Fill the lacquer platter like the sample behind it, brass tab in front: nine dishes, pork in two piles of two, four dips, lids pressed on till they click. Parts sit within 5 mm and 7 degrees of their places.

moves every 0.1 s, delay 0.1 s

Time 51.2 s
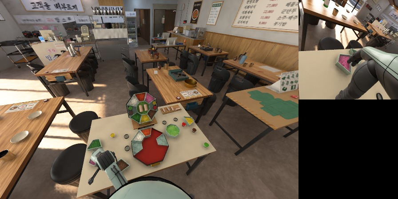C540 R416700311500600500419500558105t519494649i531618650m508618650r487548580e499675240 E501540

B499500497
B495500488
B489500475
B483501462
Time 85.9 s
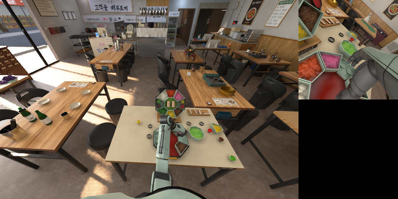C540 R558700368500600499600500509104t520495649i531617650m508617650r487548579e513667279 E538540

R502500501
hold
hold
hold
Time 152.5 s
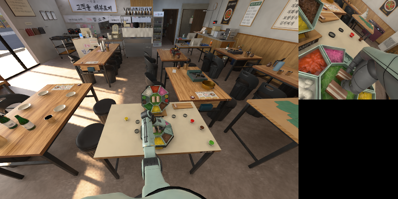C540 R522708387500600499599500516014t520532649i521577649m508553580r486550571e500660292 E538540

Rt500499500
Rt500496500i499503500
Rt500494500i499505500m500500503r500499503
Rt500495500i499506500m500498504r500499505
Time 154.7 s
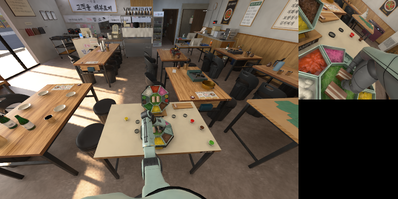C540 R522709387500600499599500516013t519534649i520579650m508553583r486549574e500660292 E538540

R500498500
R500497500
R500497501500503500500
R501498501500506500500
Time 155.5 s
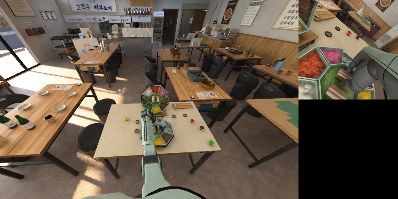C540 R522708387500600500600500507012t519535649i521578650m508553581r486550571e500658296 E538540

hold
R500501500t501504499i500496499
Rt500501500i500499500
R501500500t500499500i500501500
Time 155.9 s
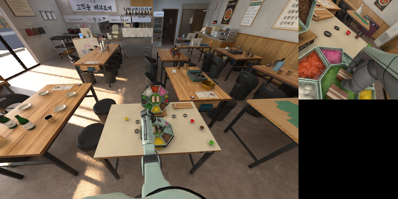C540 R522708387500600499600500506012t520535649i521578650m508553581r486550571e500658296 E538540

hold
Rt500499500i500501500
Rt500499500i500501500
Rt500497500i499503500
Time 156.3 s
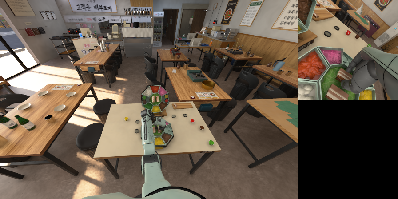C540 R522708387500600499600500506015t519533649i521581650m508553581r486550571e500658296 E538540

Rt500494500i499505500m500500502r500499502
Rt500495500m500501504r500499505
Rt500497500i499502500m500501505r500499506
Rm500501504r500500505
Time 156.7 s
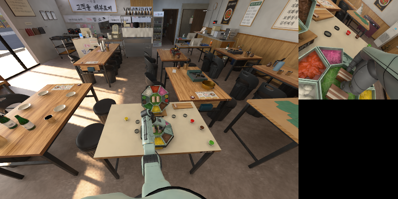C540 R522708387500600499600500506023t519528649i520585650m508553585r486549577e500658296 E538540

Ri500499500r500500503
Rm500500503r500500502
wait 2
R500495500m500500502
R500490500m500499502
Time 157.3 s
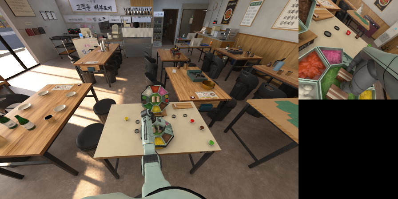C540 R522708387500600499600500506023t519528649i520585650m508553588r486549579e500658296 E538540

R500486500
R500484500
R500489500
R500496500
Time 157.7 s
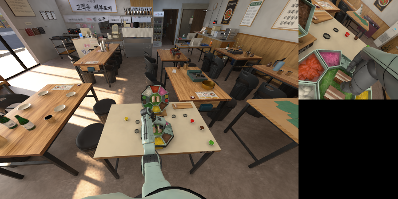C540 R522702387500600500600500506022t519528649i520585650m508552590r486549579e500657296 E538540

hold
hold
R499500500500497500500
R498499499500492500500t500496500i499504500
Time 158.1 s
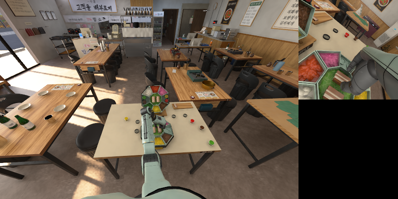C540 R522702387500600499600500508022t519528649i520585650m508552590r486549579e500657296 E538540

R496500499500487500500t500493500i499507500
R495500499500483500500t501490500i500510500
R494499500501479500500t500489500i500511500
R493499500501476500500t500488500i500511500
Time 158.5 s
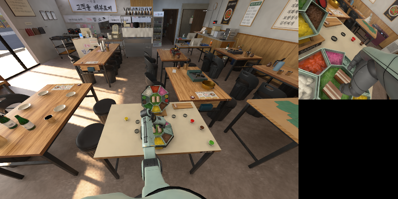C540 R520701387500600500594500533037t520518649i520595651m508552590r486549579e501662289 E538540

R493500499500475500500t500489500i500510500
R493500499500475500500
R492500499501475500500i500503499
R492500499501475501500
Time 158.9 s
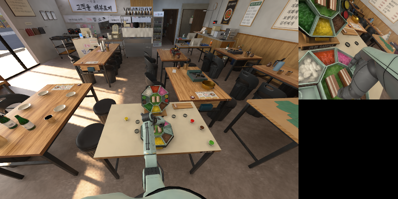C540 R516701387501600500575499566052t520508649i519604650m508552590r486549579e502666280 E538540

R493500499500476501500
R493500500500476500500
R492501500500475500500
R493501499500475501500
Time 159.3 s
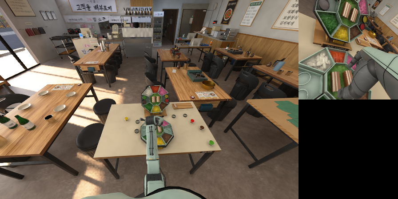C540 R513701387501600500545500589053t520507649i519604650m508552590r486549579e505668275 E538540

R493501499501475501500
R493501500501476501500
R494501500500479501500
R495501499500482501500
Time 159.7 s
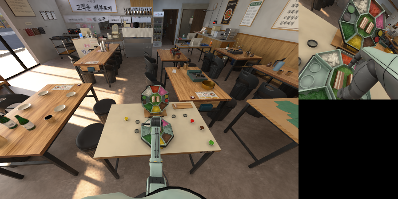C540 R510702387501600500507500600053t520507649i519604650m508552590r486549579e507669273 E538540

R496501500500487501500
R498501500500492500500
R499500500500496500500
hold
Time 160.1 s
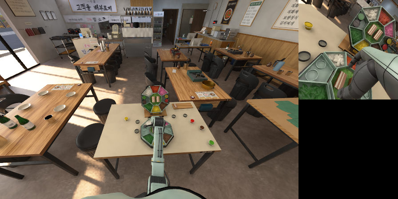C540 R509702386500600501496499600053t520507649i519604650m508552590r486549579e508669274 E538540

hold
R500507498
R500514497499501501500
R500517498
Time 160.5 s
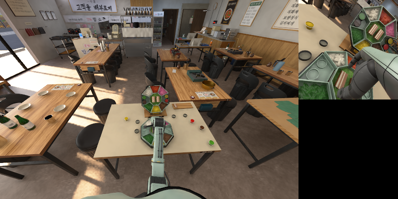C540 R509706386499600500496500600053t520507649i519605650m508552590r486549579e508669273 E538540

R501515499500500500500t500501499i500497500
R500513499t500504499i500494500
R500516499t500509500i500490500
R501517499t500512501i500489501
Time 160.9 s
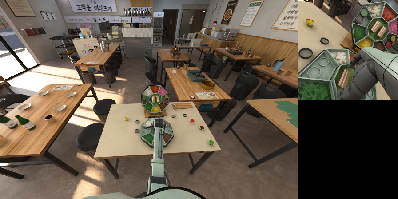C540 R509708387500600499496501600051t519506648i519599650m508552590r486549579e508669275 E538540

R501518499t500515501i500489500
Rt500515501i500495500
Ri500495500
hold
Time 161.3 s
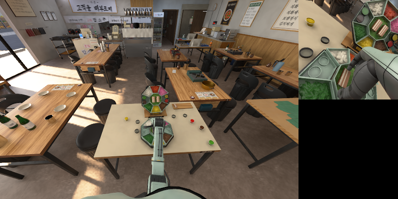C540 R509708387500600496497504600044t519508648i520589650m508552590r486549579e509669276 E538540

Rt500514500
hold
Rt500514500
Rt500514500
Rt500514500
hold
Rt500514500
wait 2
Rt500503500
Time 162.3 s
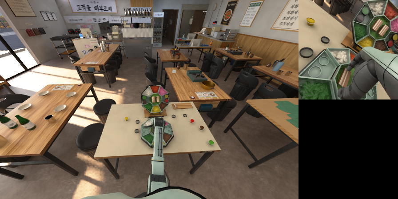C540 R509708387500600496497504600042t519509648i520587650m508552590r486549579e509669276 E538540

Rt500507500i500495499m500500498r500500499
Rt500508500m500499496r500500496
hold
Ri500498500m500500496r500500496
Rt500510501i500499500m500500496r500500497
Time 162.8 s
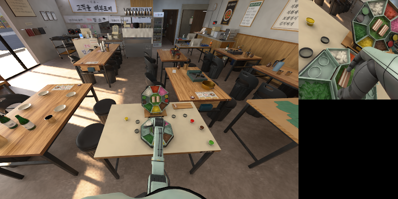C540 R509708387500600496497504600041t519508648i520582649m508551585r486549575e509669276 E538540

Rr500501497
Rm500501497
Rt500510500r500501498
Rm500501498
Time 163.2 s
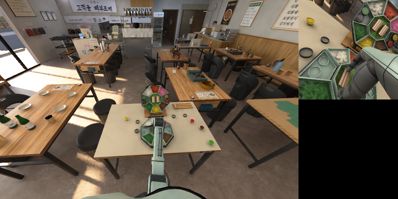C540 R509708387500600496497504600041t519508648i520582649m508553581r486550572e509669276 E538540

hold
hold
Rt500510501
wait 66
R500511498
R500506498
R500500500t501509500i500503500m500500502r500500502
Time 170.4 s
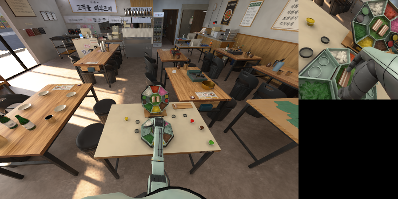C540 R509707386500600496496504600038t519510649i520582649m508553580r486550571e508669275 E538540

R501495500i500508501m500501504r500499505
R500491500t500502500i499514501m500500506r500499507
R500489500t500495500i500515500m500500507r500499506
R501489500t500494500i500511500m500499506
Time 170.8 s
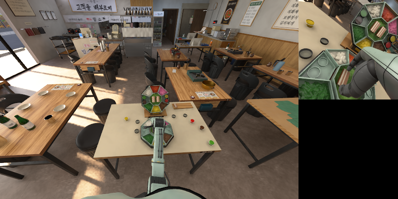C540 R509704385500600499496501600037t520517649i520592650m508553585r486549577e508669273 E538540

R503490501
R503495501t500498500
hold
hold
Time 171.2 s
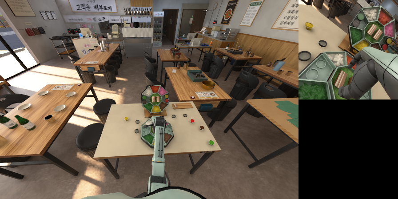C540 R510701386500600500496500600046t520512649i520600650m508552590r486549579e509669274 E538540

R501500499
R501501500t500502500i500499500
R502507501t500504500i500498500m500500499
R503514502500501499500t500506500i500496500m500500496r500500497
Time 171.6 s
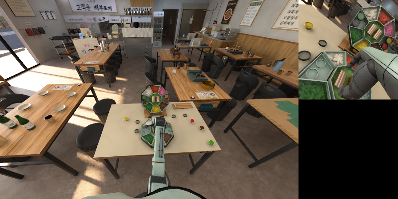C540 R510702386500600500496500600044t520513649i520600650m508552590r486549579e509669274 E538540

R502517501t500501500i500500499m500501500r500500501
R500515500t500498500i500501500m500500501
R500512499
R500510499
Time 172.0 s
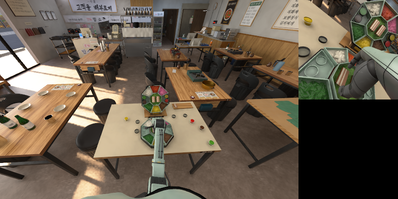C540 R511709386501600500497500600044t520514649i520600650m508552589r486549580e509669272 E538540

R500507500
R500504500
hold
hold
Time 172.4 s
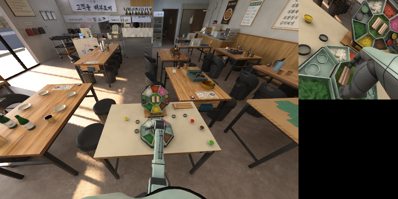C540 R511711386501600500497500600044t520513649i520600650m508552590r486549580e509670272 E538540

hold
Rt500504500i500497500
Rt500507500i500494500
Rt500510500i500491500
Rt499500500i500494500
Rt500502499i500497499m500500499r500500498
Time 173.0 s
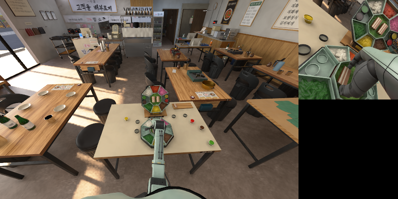C540 R511711386501600500497500600037t520518649i519595650m508552590r486549580e509670272 E538540

Rt500504499i500497499m500500496r500500496
Rt501508499i500497499
Rm500500496r500500496
Ri501495500m500500496r500500497
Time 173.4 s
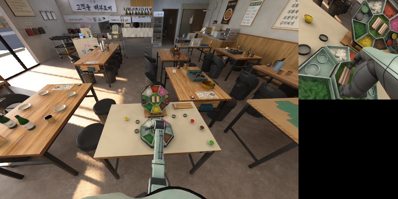C540 R511711386501600500497500600036t519519648i519595650m508552586r486549576e509670272 E538540

Rt500505500m500500496r500500497
Rt500504500m500500496r500501497
hold
R500499500
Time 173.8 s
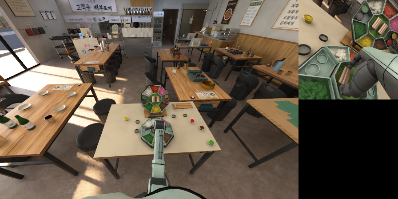C540 R511711386501600500497500600035t519520649i520594650m508552581r486549572e509670272 E538540

R501499500t501505500i500495500m500501499r500501499
R503499500
R504500500
hold
